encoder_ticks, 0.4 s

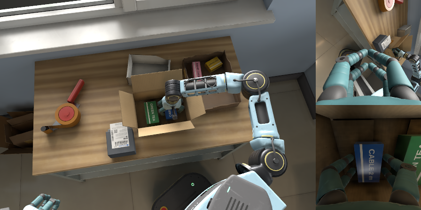R joints 94 44 -109 97 91 -73 -8, 490 -196 32, 0 0 -100, 51 86 0, 63, tips 19 -40 131, 19 40 131, -19 40 131, -19 -40 131. L joints 143 92 -121 98 -60 91 -51, 431 391 269, 25 -52 -82, 36 -73 58, 0, tips 19 5 130, 19 -8 130, -19 -7 130, -19 6 130. Torso joints 606. Base. Camera 214 115 1156, 27 -23 -93, -64 -77 0
3116,2552,807,3150,3078,1214,1963,63,19,-40,131,19,40,131,-19,40,131,-19,-40,131,3670,3097,675,3169,1370,3082,1468,0,19,5,130,19,-8,130,-19,-7,130,-19,6,130,606,0,0,2048

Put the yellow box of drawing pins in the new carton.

3191,2573,840,3176,3135,1134,1957,64,19,-41,131,19,40,131,-19,40,131,-19,-40,131,3672,3095,677,3167,1371,3085,1470,0,19,3,129,19,-5,129,-19,-4,129,-19,3,129,603,0,0,2048
